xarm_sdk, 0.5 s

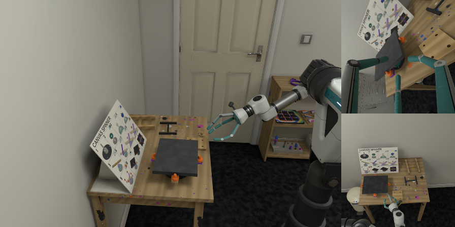R 398 -344 146, 83 31 -46, -43 -16 -89, 59, tips 0 -36 199, 31 18 199, -31 18 199. Base. Camera 525 773 900, 7 -86 -50, -100 -7 0
arm.set_servo_cartesian([398.2, -343.9, 145.9, -117.2, -0.1, -69.8])
arm.set_gripper_position(286)
arm.move_thumb(0.0, -35.6, 199.4)
arm.move_index(31.1, 17.7, 199.4)
arm.move_middle(-31.2, 17.8, 199.2)
base.move(0.0, 0.0, 0.0)

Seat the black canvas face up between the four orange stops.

arm.set_servo_cartesian([392.4, -375.6, 150.5, -121.4, 0.4, -65.3])
arm.set_gripper_position(284)
arm.move_thumb(0.0, -35.7, 199.3)
arm.move_index(31.0, 17.6, 199.4)
arm.move_middle(-31.1, 17.8, 199.1)
